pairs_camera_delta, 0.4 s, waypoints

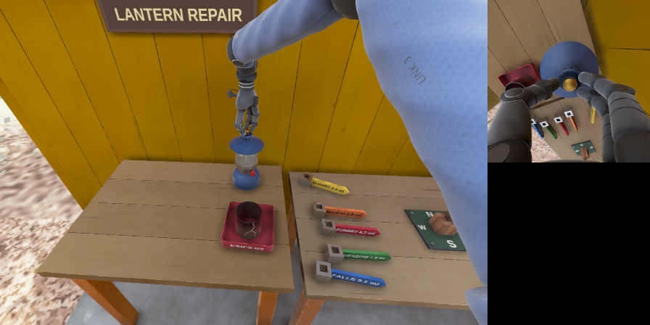R 11 -145 948, 0 77 63, 51 -54 66, 33, tips 0 -28 176, 15 27 178, -15 27 178. Camera 800, 0 -78 -63

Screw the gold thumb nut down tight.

position x=+0 y=+1 z=+0 rotation rx=-0.1 ry=+1.3 rz=+1.2 grip=-30 thumb thumb_x=+0 thumb_y=+10 thumb_z=+0 index index_x=+0 index_y=-9 index_z=+0 middle middle_x=+0 middle_y=-10 middle_z=+0
